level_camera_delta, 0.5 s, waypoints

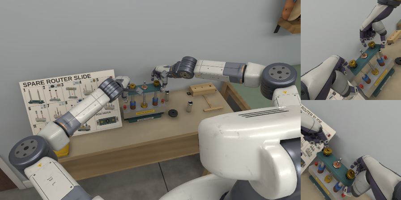R 56 671 805, -23 97 8, -54 -19 82, 41, tips 15 9 124, 15 86 125, 6 43 74, -10 40 66, -21 39 60. L -84 674 736, 10 95 29, -9 29 -95, 41, tips 15 -9 124, 13 -86 125, 6 -44 74, -10 -40 66, -21 -39 60. Base. Camera 890, 2 70 72, 100 -4 0

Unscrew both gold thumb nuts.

R498492504473500503499t500499500i500499500m500500500r500500500l500500500 L532500502500501500499t500500500i503503500m500500500r500500500l500500500 B500500500
